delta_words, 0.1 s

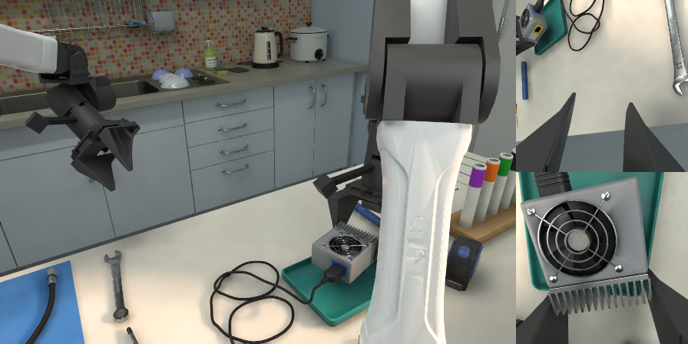R 146 364 482, -10 99 -12, -71 1 70, 70. L -245 266 556, 67 66 -33, -71 70 -3, 48. Camera 412, -1 43 90, 100 3 0

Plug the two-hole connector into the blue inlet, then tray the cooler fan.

R left 1 down 11 near 8 tipnear 1 close 10
